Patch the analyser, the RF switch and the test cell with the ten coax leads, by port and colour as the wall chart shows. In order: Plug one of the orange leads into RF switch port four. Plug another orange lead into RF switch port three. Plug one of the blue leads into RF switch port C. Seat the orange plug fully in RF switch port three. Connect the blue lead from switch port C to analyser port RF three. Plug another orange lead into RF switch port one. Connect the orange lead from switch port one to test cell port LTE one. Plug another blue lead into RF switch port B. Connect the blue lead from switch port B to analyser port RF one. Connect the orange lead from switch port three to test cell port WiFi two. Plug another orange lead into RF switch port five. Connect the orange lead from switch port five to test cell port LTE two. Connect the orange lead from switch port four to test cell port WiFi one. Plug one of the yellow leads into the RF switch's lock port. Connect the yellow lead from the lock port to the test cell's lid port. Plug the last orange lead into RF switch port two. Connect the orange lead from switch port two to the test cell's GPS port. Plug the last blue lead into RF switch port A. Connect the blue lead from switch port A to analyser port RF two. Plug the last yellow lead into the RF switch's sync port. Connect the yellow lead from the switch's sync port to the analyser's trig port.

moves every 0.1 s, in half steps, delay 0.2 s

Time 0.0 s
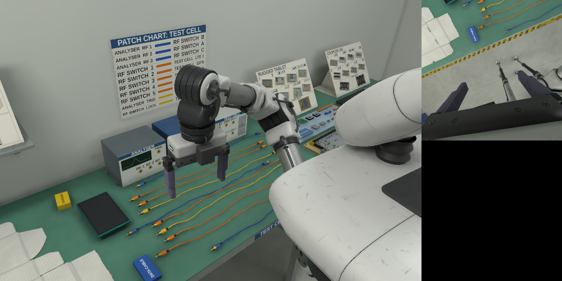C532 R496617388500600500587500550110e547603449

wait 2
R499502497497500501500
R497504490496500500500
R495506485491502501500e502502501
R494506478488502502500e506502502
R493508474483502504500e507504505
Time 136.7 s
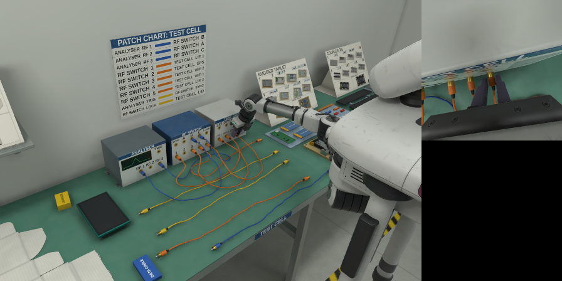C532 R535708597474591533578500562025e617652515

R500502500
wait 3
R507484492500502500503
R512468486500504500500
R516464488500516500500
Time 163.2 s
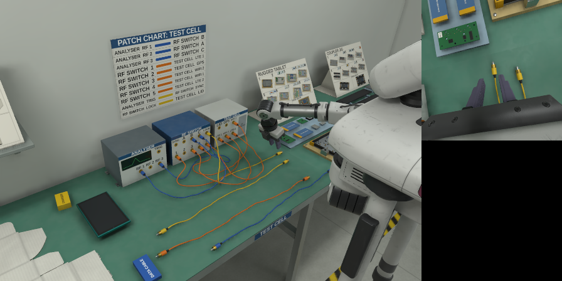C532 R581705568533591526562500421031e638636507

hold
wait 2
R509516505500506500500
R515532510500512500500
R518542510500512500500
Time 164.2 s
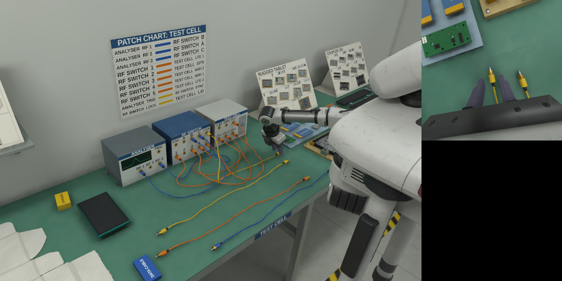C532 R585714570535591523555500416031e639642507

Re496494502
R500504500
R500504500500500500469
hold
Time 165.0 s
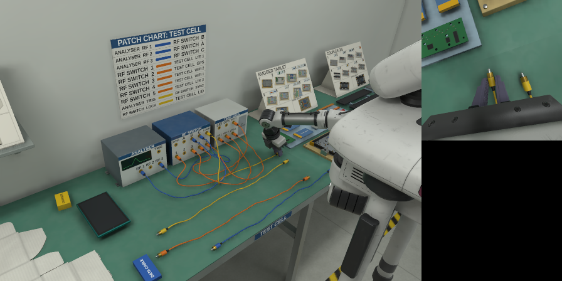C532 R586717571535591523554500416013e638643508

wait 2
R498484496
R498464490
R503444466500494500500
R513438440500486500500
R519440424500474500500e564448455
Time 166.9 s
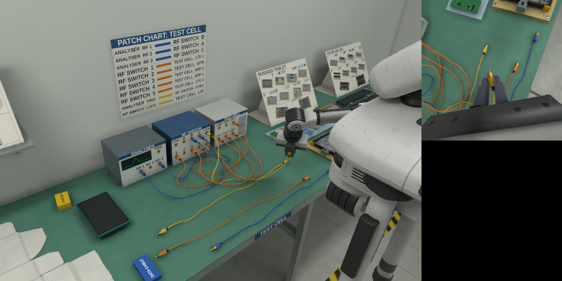C532 R583687525512591541596500472013e664622484

R415502558502460501500e449516546
R419504562502460501500e453522541
R419504565500460500500e454524540
R422506568500460500500e453526539
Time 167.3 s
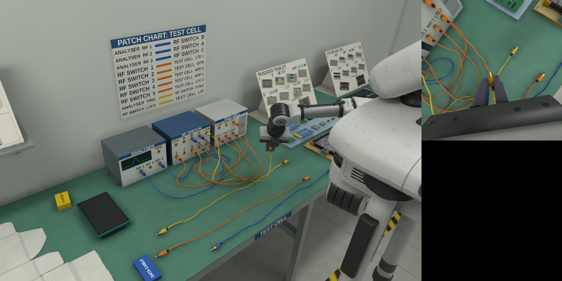C532 R564687535501591542600499500013e653624495

R425508570502460501500e453528536
R427508572502460501500e453530533
R427510572502460501500e447534533
R427512574502460501500e443532532
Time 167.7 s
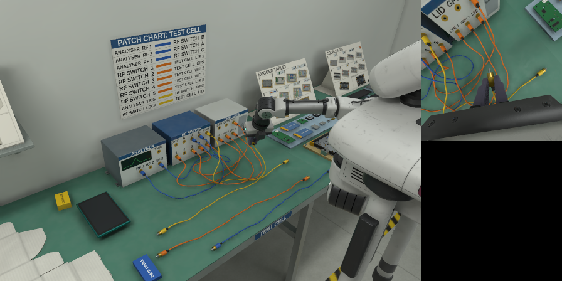C532 R548688549489591540596499528013e642629503

R429512576502462501500e440532530
R434512572502470501500e434530527
R443514565502480501500e435524523
R458512551502490501500
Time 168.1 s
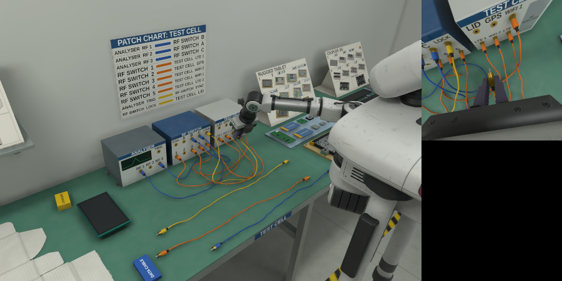C532 R532690564477591535584500554013e630636510

R473506534502496501500
R487502518
hold
R502500501500500500500
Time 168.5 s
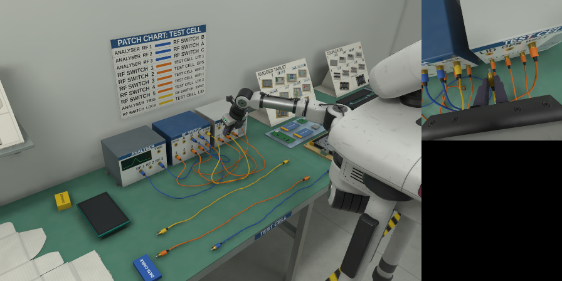C532 R522693574473591533578500562013e619640514

hold
hold
hold
R497500513
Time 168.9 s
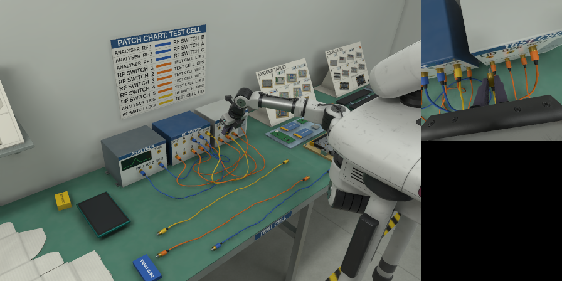C532 R522693575473591533578500563013e618641514

R492500525
R488502526
R487500524
R486500519
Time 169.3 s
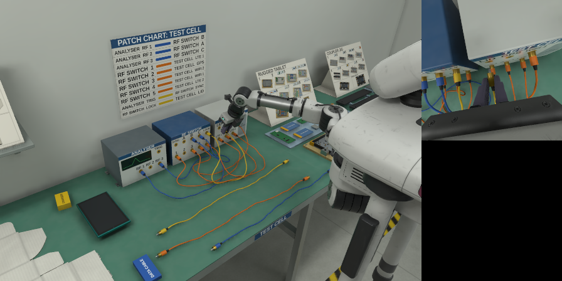C532 R521693579473591533578500563013e616641514

R486500519
R486500519
R484500521
hold
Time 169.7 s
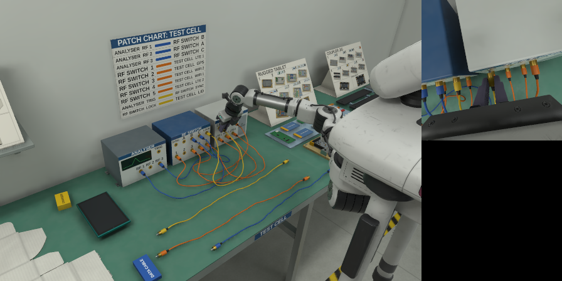C532 R519693582474591532578500563013e611642515

hold
R496500505
R498500499e513492498
R500500497
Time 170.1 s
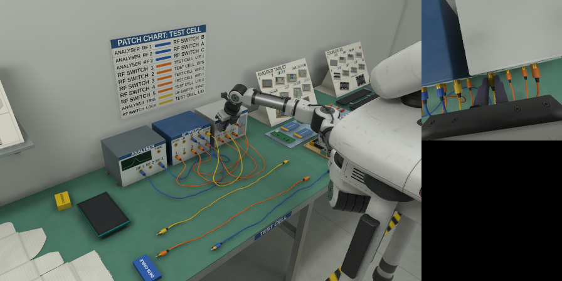C532 R518693583474591531578500563013e609643515

hold
hold
R500498497500500500515
hold
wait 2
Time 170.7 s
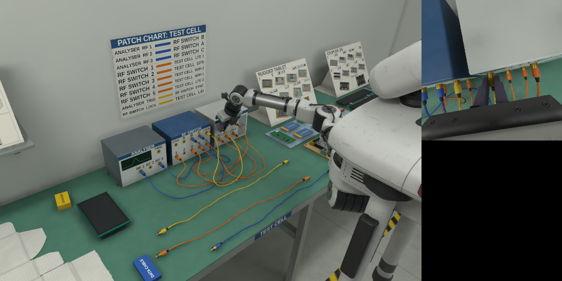C532 R518693583474591533578500562013e611642515

hold
hold
hold
hold
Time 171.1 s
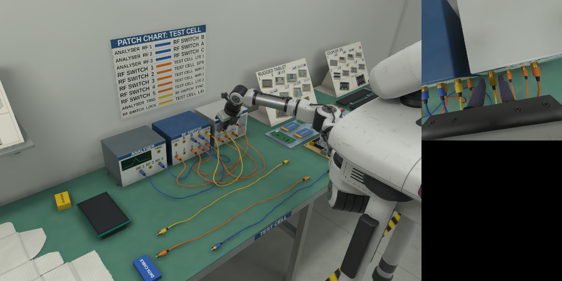C532 R518693582473591533578500562028e611642515

R507484492
R510466479500498500503
R508454454500496500500
R499456428500490500500
R488464407500482500500e532472491
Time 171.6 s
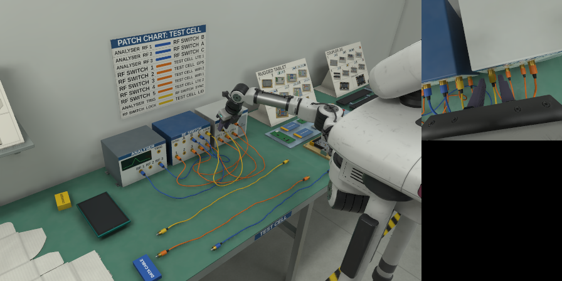C532 R519689581473590533578500563028e613640515

R479476397498474499500e526478491
R471486390498468499500e519486493
R469494390500466500500e514496496
R464498389499464502500e507498498
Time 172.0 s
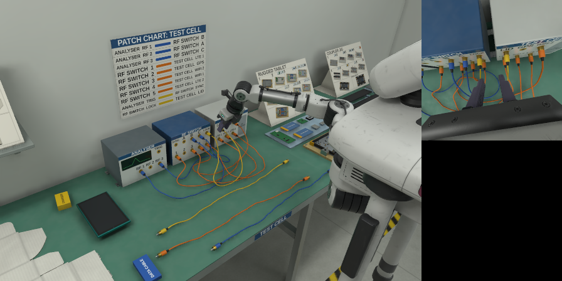C532 R517682563470590530570500572031e620635513

R464500389499464502500
R463504391498464499500
R463506391498464499500
R462508392497466500500e479504506
